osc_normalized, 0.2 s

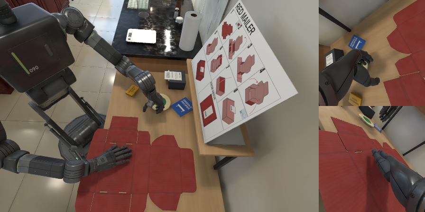R 495 -79 785, 5 16 -99, 33 93 17, 29, tips 55 104 74, 27 144 97, 4 153 102, -17 145 97, -39 120 88. L 509 222 915, -23 -25 -94, -64 -69 34, 60, tips 15 -9 124, 21 -84 125, 4 -85 125, -12 -85 121, -28 -87 109. Base. Camera 780 -161 1647, -29 49 -82, 80 59 7

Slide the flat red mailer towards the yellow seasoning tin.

[-0.006, 0.004, -0.156, 0.000, 0.000, 0.000, 0.39, 0.000, 0.000, 0.000, 0.000, 0.000, 0.000, 0.000, 0.000, 0.000, 0.000, 0.000, 0.000, 0.000, 0.000, 0.000, 0.000, 0.000, 0.000, 0.000, 0.000, 0.000, -0.25, 0.000, 0.000, 0.000, 0.000, 0.000, 0.000, 0.000, 0.000, 0.000, 0.000, 0.000, 0.000, 0.000, 0.000, 0.000, 0.000, 0.000, 0.000]
